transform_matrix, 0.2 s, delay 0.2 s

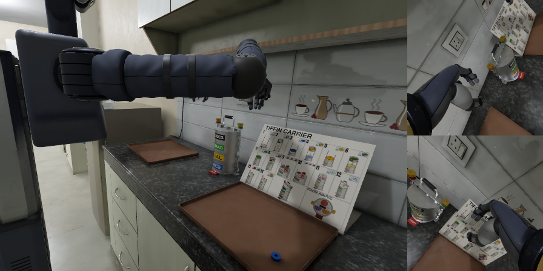R 653 -218 357, 0 0 -100, 99 14 0, 37, tips 15 21 124, 24 73 126, 7 73 125, -10 40 66, -21 39 59. L 656 158 356, 0 0 -100, -78 62 0, 37, tips 15 -21 124, 24 -72 125, 6 -73 125, -10 -40 66, -21 -40 59. Base. Camera -26 -743 426, 61 76 -23, 78 -62 4
right matrix: -0.137 0.991 -0.002 0.653 0.991 0.137 0.002 -0.218 0.002 -0.002 -1.000 0.357; gripper: 0.037; thumb: 0.015 0.021 0.124; index: 0.024 0.073 0.126; middle: 0.007 0.073 0.125; ring: -0.010 0.040 0.066; little: -0.021 0.039 0.059
left matrix: -0.620 -0.785 0.002 0.656 -0.785 0.620 0.003 0.158 -0.003 0.000 -1.000 0.356; gripper: 0.037; thumb: 0.015 -0.021 0.124; index: 0.024 -0.072 0.125; middle: 0.006 -0.073 0.125; ring: -0.010 -0.040 0.066; little: -0.021 -0.040 0.059
base: 0.000 0.000 0.000

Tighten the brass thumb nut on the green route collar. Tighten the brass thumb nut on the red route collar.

right matrix: -0.137 0.991 -0.002 0.651 0.991 0.137 0.002 -0.218 0.002 -0.002 -1.000 0.358
left matrix: -0.620 -0.784 0.002 0.656 -0.784 0.620 0.003 0.158 -0.003 0.001 -1.000 0.356; gripper: 0.038; index: 0.024 -0.073 0.125; middle: 0.006 -0.074 0.125
